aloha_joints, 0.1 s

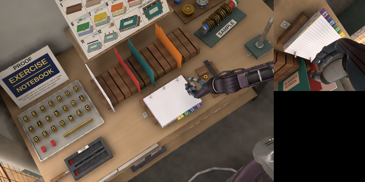R joints 73 67 -96 126 42 -37 -88, 492 -166 151, 95 14 -27, -30 53 -79, 14, tips 13 26 105, 20 53 105, 5 52 105, -8 34 55, -18 33 50. Torso joints 688. Base. Camera 140 264 1413, 34 -18 -92, -64 -76 -9
[1.280, 1.177, -1.680, 2.197, 0.727, -0.640, -1.541, 0.17, 0.013, 0.026, 0.105, 0.020, 0.053, 0.105, 0.005, 0.052, 0.105, -0.008, 0.034, 0.055, -0.018, 0.033, 0.050, 0.688, 0.000, 0.000, 0.000]

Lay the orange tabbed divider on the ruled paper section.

[1.332, 1.157, -1.655, 2.100, 0.928, -0.607, -1.514, 0.17, 0.013, 0.025, 0.104, 0.020, 0.052, 0.105, 0.005, 0.052, 0.105, -0.008, 0.034, 0.055, -0.017, 0.033, 0.050, 0.688, 0.000, 0.000, 0.000]
